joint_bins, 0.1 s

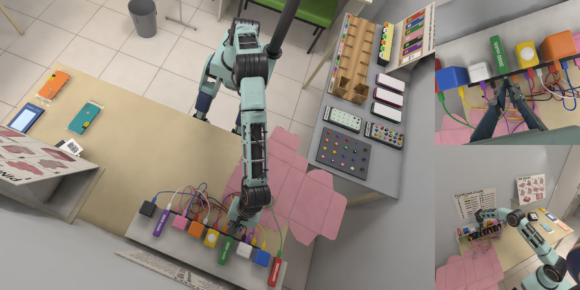R joints -14 57 12 62 -19 48 33, 705 229 144, 26 2 -96, -4 -100 -3, 11. Torso joints 383. Base. Camera 819 102 1105, -38 -4 -92, -34 93 10

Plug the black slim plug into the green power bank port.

126 129 126 125 126 130 129 0 128 128 128 128
